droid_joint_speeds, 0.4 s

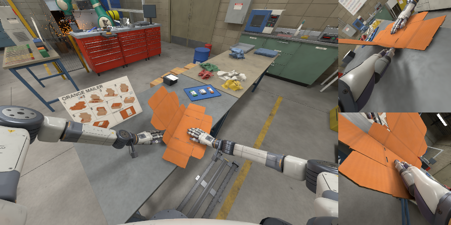R joints 39 54 -81 85 15 6 42, 532 -217 750, 28 27 -92, 67 63 39, 30, tips 56 104 75, 27 143 97, 5 153 101, -18 145 97, -40 123 85. L joints 85 38 -134 99 -11 -9 96, 498 102 799, 8 -12 -99, -55 83 -14, 30, tips 56 -103 74, 27 -143 97, 5 -153 103, -18 -145 97, -40 -121 88. Torso joints 745. Base. Head -2 45. Camera 129 -3 1459, 71 -3 -70, -4 -100 0

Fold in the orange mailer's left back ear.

[0.00, 0.00, 0.00, 0.00, 0.00, 0.00, 0.00, 0.85, 0.000, 0.000, 0.000, 0.000, 0.000, 0.000, 0.000, -0.001, 0.003, 0.000, 0.000, 0.000, 0.000, 0.000, 0.000, -0.06, -0.07, 0.01, 0.10, 0.04, -0.22, 0.00, 0.69, 0.000, 0.000, 0.000, 0.000, 0.000, 0.000, 0.000, 0.003, 0.002, 0.000, 0.000, 0.000, 0.000, 0.000, 0.000, 0.000, 0.000, 0.000, 0.000, 0.00, 0.00]
